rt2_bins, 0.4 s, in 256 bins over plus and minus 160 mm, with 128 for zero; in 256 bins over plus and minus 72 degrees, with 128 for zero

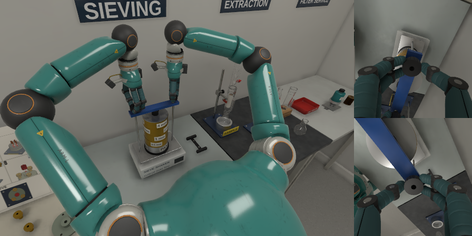R 454 -84 331, 0 1 -100, 85 -52 -1, 23, tips 0 -21 145, 12 19 146, -12 19 146. L 458 75 331, 0 0 -100, 97 23 0, 23, tips 0 20 145, 12 -20 147, -12 -20 146. Base. Camera -99 218 729, 67 -39 -63, -48 -88 4

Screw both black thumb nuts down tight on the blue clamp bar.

0 128 128 128 128 129 38 240 128 130 126 128 126 127 128 127 127 127 127 128 128 128 38 238 128 128 128 128 128 128 128 128 128 128 128 128
